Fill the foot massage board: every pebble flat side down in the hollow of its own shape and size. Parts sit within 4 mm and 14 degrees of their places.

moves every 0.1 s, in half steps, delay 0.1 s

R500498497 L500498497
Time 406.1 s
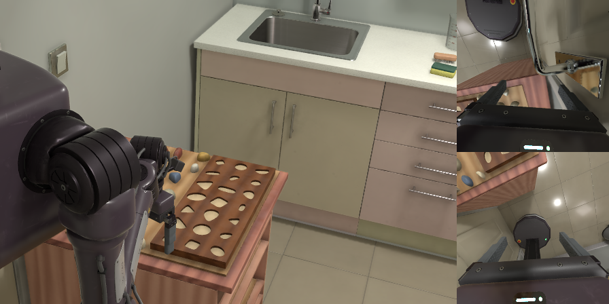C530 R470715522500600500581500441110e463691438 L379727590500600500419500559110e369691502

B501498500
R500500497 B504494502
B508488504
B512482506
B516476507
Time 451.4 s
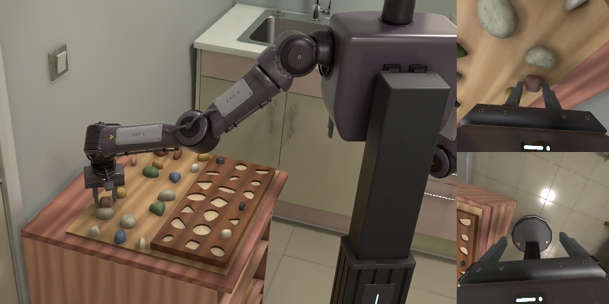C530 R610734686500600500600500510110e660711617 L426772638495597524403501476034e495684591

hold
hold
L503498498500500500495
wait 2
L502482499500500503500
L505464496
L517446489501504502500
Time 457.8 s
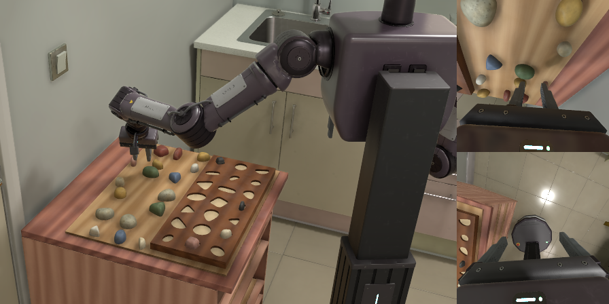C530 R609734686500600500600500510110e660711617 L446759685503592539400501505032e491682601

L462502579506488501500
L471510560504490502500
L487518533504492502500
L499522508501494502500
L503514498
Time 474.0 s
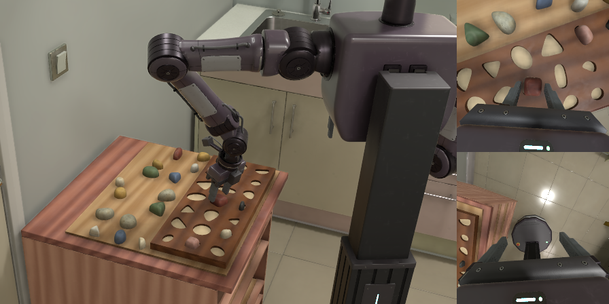C530 R610734686500600500600500510110e660711617 L508764640482597517569500573048e475640599

L427480523500504500500
L411494528500504500500
L405498530500504500500
L406498529500504500500
L406498529500504500500
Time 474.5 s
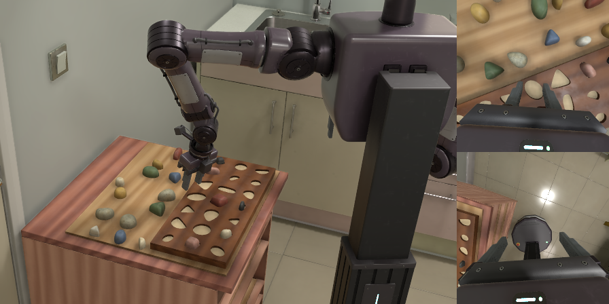C530 R609734686500600500600500510110e660711617 L483761648483597517571500570041e475631596

L409498529500504500500
L408498531500506500500
L406498529
L406498529501504502500
L408498528501506502500
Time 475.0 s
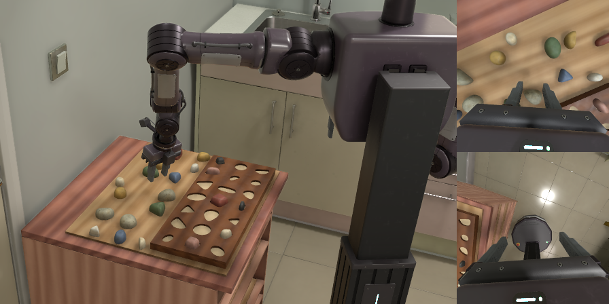C530 R609734686500600500600500510110e660711617 L457761657484597518574500567041e475634598

L409496529
L411498528500504500500
L423504524500504500500
L439508519501504502500
L463514511
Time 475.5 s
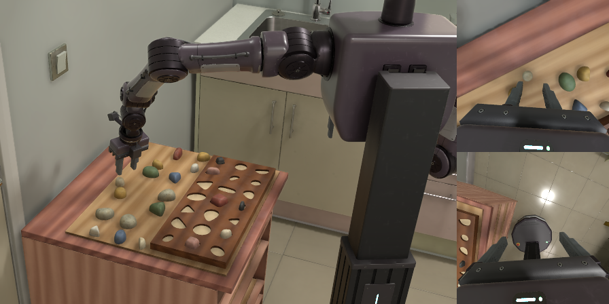C530 R609734686500600500600500510110e660711617 L436762665485597519577499564041e475643602

L482516503
hold
L502500499
hold
hold
L500512497
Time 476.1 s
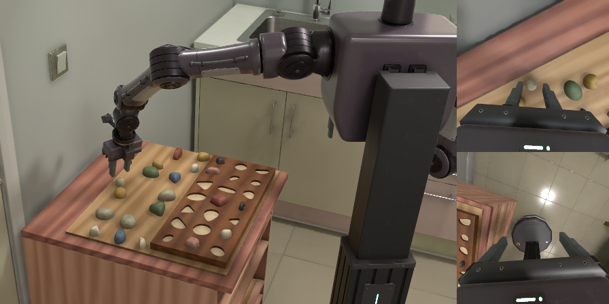C530 R610734686500600500600500510110e660711617 L432765666485597519577500564041e476649605

L500526497
L503528498
L502522499
L503514498
L503508498500502500480
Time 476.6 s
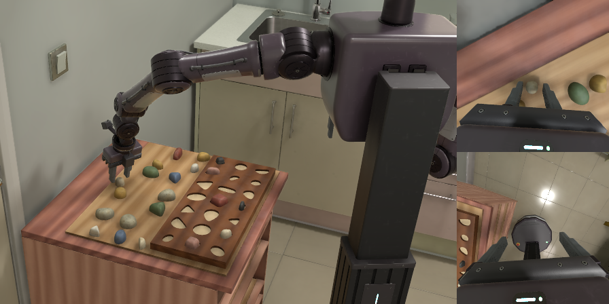C530 R609734686500600500600500510110e660711617 L431771666485597519577500564041e477653607

L503504498
L502502499
hold
hold
hold
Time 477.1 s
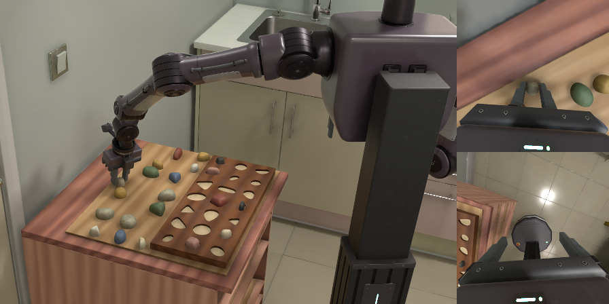C530 R609734686500600500600500510110e660711617 L431773666485597519578500563027e478655608

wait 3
L503496498
hold
L502496496
hold
L503496498
hold
L502494499
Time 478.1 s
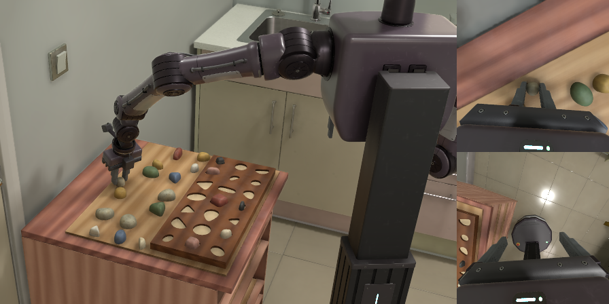C530 R609734686500600500600500510110e660711617 L432772666485597519578500563026e477654608

L502480499
L506464498
L520448497
L539440498
L568450501
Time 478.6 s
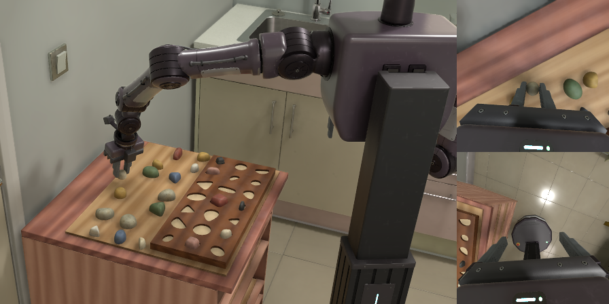C530 R609734686500600500600500510110e660711617 L435762666485597519578500563026e476645603

L594468501
L605484503
L605494503
L607500501
L606500500
